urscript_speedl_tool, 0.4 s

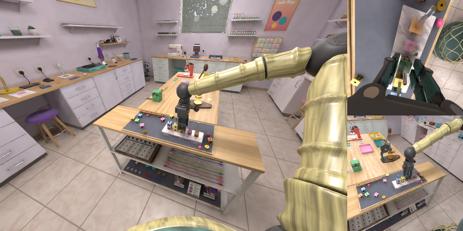R 58 479 556, 0 100 0, -36 0 -93, 36. Base. Head -12 36. Camera 579, 0 59 81, 100 0 0

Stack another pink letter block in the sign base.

speedl(in_tool([0.002, 0.000, -0.038, 0.00, 0.00, 0.00]), a=5)
rq_move(163)
set_base([0.000, 0.000, 0.000])
set_head([0.00, 0.00])
